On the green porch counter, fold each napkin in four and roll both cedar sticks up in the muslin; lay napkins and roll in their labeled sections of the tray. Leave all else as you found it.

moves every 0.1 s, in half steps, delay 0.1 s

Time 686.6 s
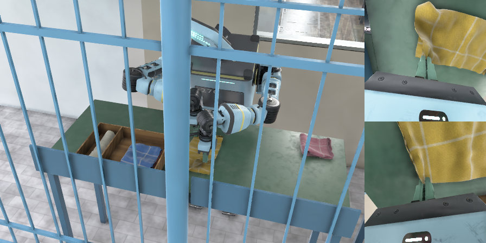C535 R516786629508600498473500404003e439721653 L525775571501600503526496596002e592730604

hold
hold
hold
L501502492500502500500
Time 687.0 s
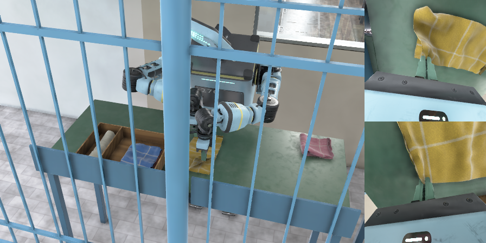C535 R516786629508600498473500404003e439721653 L523774572501600503526496596002e591730604

L499504484498504500500
L499506482498504500500
L499508482498506500500
L499510484498506502500
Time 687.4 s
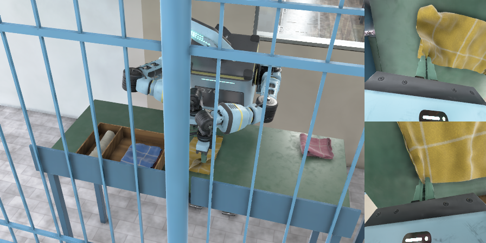C535 R516786629508600498473500404003e439721653 L523775569501600503529497596002e590730604

L500514486496504501500
L500520488496504501500
L500524490
L502524490498502500500
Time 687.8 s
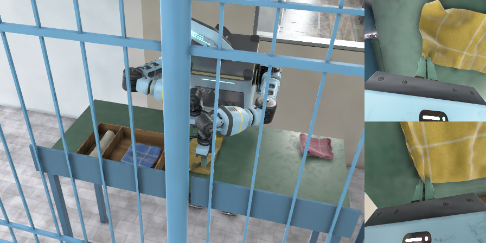C535 R516786629508600498473500404003e439721653 L523779566500600501532499595002e589732605

L502522490498502500500
L501522492
L501520496
L499518496e498502500
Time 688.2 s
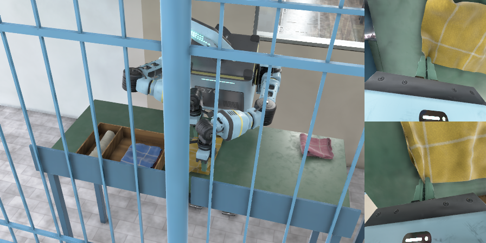C535 R516786629508600498473500404003e439721653 L524784564500600500533500594002e589734605

L499514496
L500508498
hold
hold
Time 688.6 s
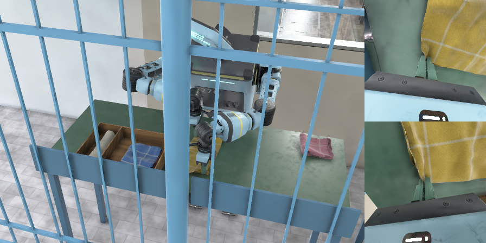C535 R516786629508600498473500404003e439721653 L524786563500600500533500594002e588735605

hold
L502500498
L505500495
hold
hold
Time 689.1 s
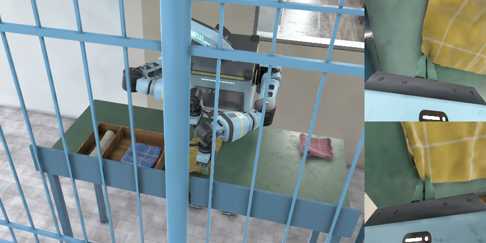C535 R516786629508600498473500404003e439721653 L525786563500600500533500594002e589735605

hold
hold
hold
L498500500
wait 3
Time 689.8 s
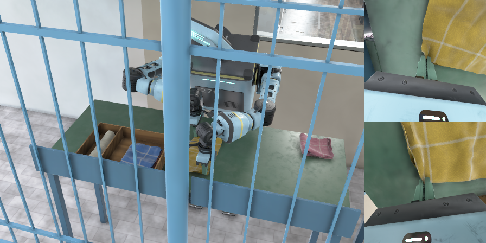C535 R516786629508600498473500404003e439721653 L524786563500600500533500594002e589735605

L497500496500500500511
L497500492500500500520
L496500490
L496500488500500500510
L496500488
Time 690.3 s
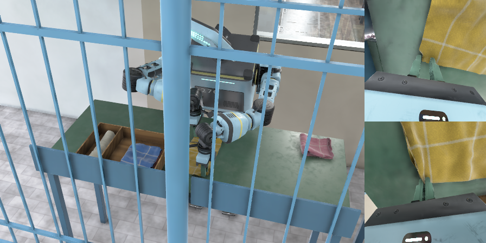C535 R516786629508600498473500404003e439721653 L524786561500600500533500594022e587735605

L496500490500500500509
L496500490
L496500490
hold
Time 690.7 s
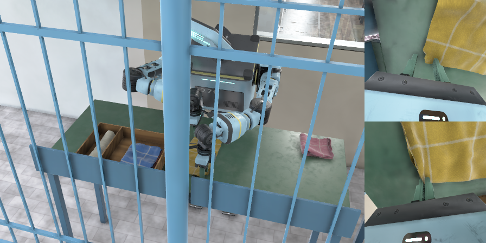C535 R516786629508600498473500404003e439721653 L523786559500600500533500594040e584735606

hold
hold
L502490502
L505482503
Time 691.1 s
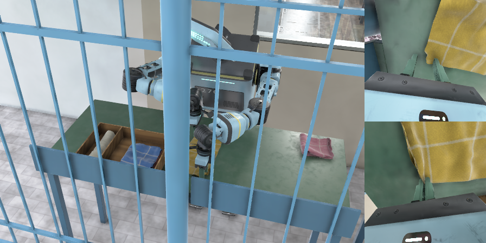C535 R516786629508600498473500404003e439721653 L523786558500600500533500594040e583734607

L507476507
L507474507
L505474507
L505480505
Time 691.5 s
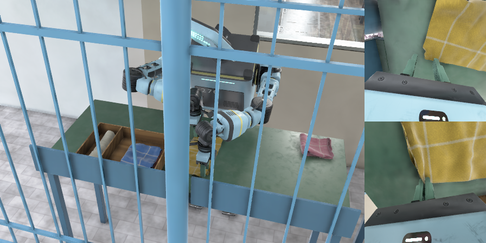C535 R516786629508600498473500404003e439721653 L524782560500600500533500594040e585732606

L503488504
hold
hold
L500500500
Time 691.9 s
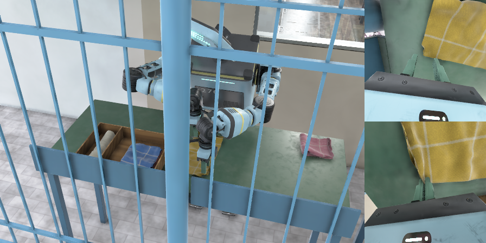C535 R516786629508600498473500404003e439721653 L525779560500600500533500594040e587731605

L503500504
L512494522500500502500
L521490543500500502503e558496485
L527488556500500502500
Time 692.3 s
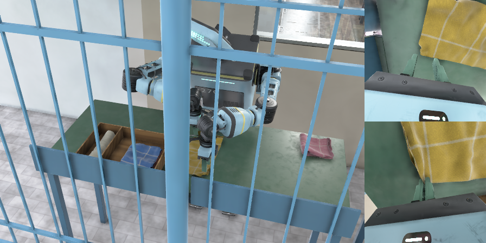C535 R516786629508600498473500404003e439721653 L526778564500600500533500594040e590731604

L528488562
L529490568502498502500
L530492576503498504503
L533494582
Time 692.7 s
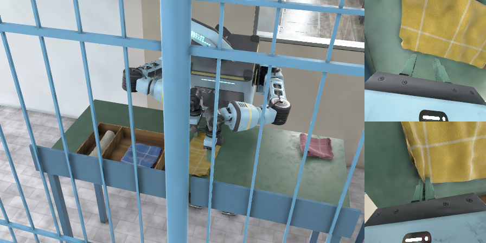C535 R516786629508600498473500404003e439721653 L532776578498600500532501595046e604731602

L532496586503500504500e553502500
L528500587e545502501
L526506587501500504500e539506502
L525512585e537510502
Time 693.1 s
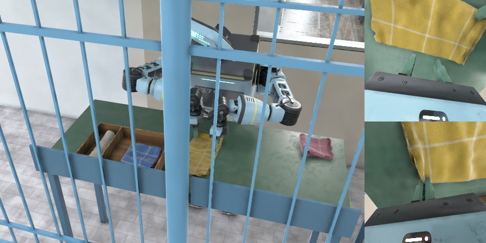C535 R516786629508600498473500404003e439721653 L538775596496600500532501595046e615732602

L525512579501500504503
L522516574501500504500
L519518568499500504500
L516518562
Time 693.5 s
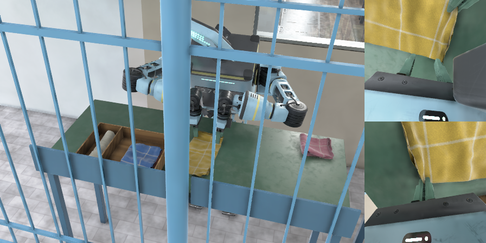C535 R516786629508600498473500404003e439721653 L543778613492600499532504595049e622735603

L515516554500500502500
L509510531
L504504510
hold
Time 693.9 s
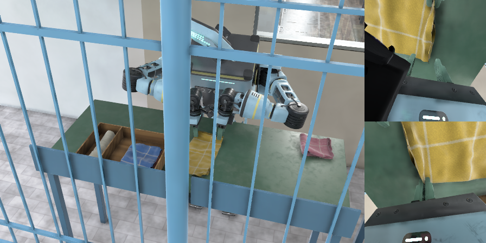C535 R516786629508600498473500404003e439721653 L545781622491600498532505595049e624737603

hold
L498508500
L496518499
L495524497
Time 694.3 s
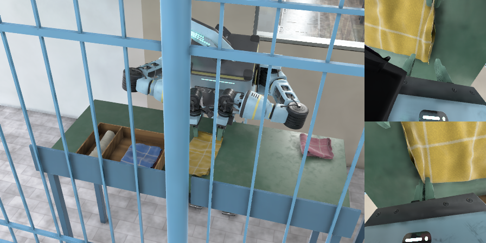C535 R516786629508600498473500404003e439721653 L545782622491600499532504595049e624738603

L493524497500500500497
L494522499
L496518499
L498510500
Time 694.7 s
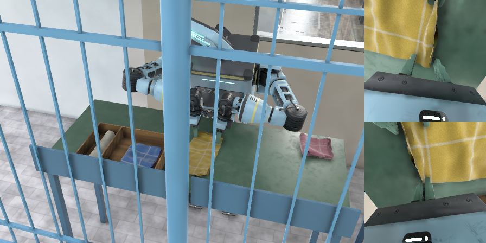C535 R516786629508600498473500404003e439721653 L544787621491600499532504595046e623741603

hold
L500500500
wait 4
L500504500
L500506500
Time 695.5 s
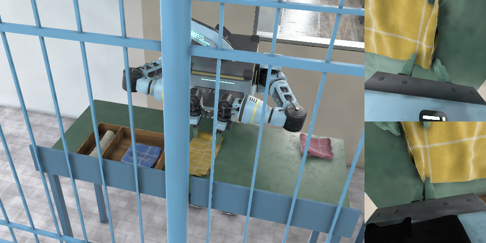C535 R516786629508600498473500404003e439721653 L544788621491600499532504595046e623741603

L500506500
L498506498
L498508500
L498508500
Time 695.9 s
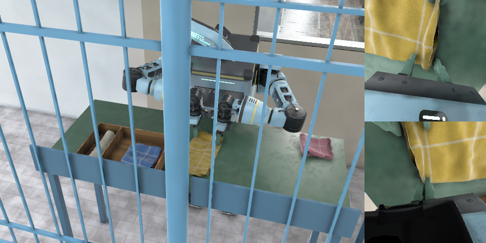C535 R516786629508600498473500404003e439721653 L544789621491600499532504595046e623742603

hold
hold
L500506500
L500506498498500502497
L497506496
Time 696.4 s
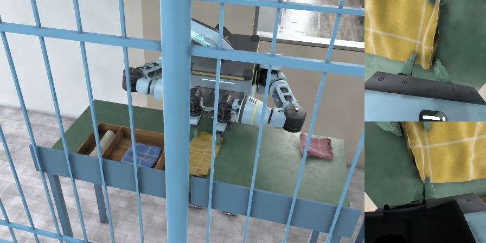C535 R516786629508600498473500404003e439721653 L544789621492600499532504595046e623742603

L497506494498500500495
L497506492
L496506490498498502492
L496506490498498502500
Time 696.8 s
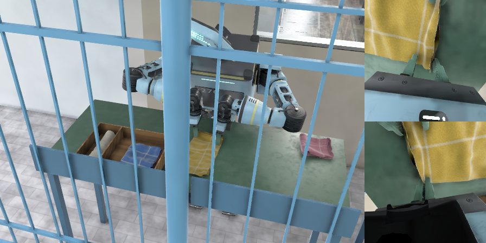C535 R516786629508600498473500404003e439721653 L544789621492600499532504595034e623742603

L497504492500500500497
L497506492
L497506494498500500495
L499506494
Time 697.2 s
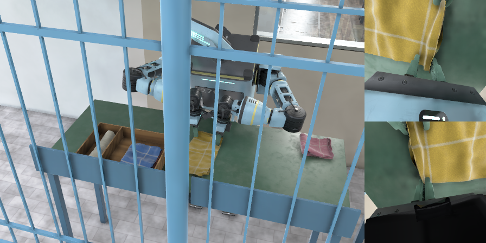C535 R516786629508600498473500404003e439721653 L543789619491600498532504595025e623742603

L499506496500500500496
L499506494
L499506494502500500495
L499506494
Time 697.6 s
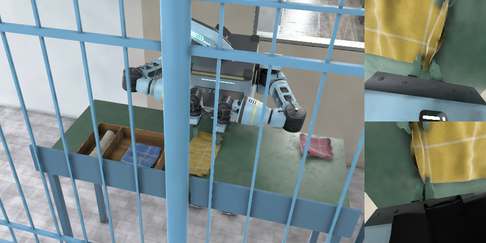C535 R516786629508600498473500404003e439721653 L543789618491600498532505595016e623742603

L499508496500500500497
L497506494
L497506494502500500494
L497508492502500500494
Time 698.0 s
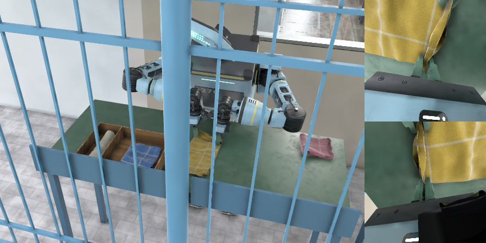C535 R516786629508600498473500404003e439721653 L542789617491600498532505595010e622742603

L499506492500500500495
L499506496500500500495
L500508498502500500495
hold
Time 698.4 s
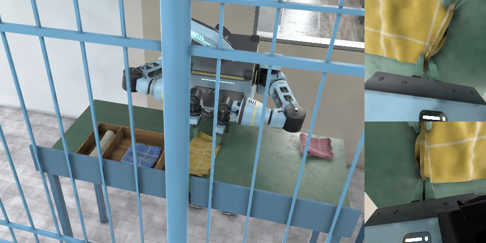C535 R516786629508600498473500404003e439721653 L542789616491600498532505595009e622742603

hold
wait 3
R497494496500504500500 L500496500502502500500
R497488492498506500500 L500486500502504500500
R496484488498508500500 L500476498502504500500
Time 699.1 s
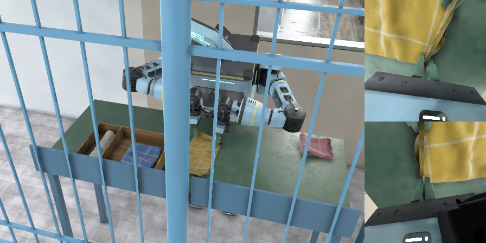C535 R516785629508600497472500404003e439721653 L542789616491600499533504594009e622742603

R496484490498510500500 L500470498502504500500
R494482489498510500500 L500468498502504498500
R494478489498508500500 L498466498502504498500
R496474486 L497466494
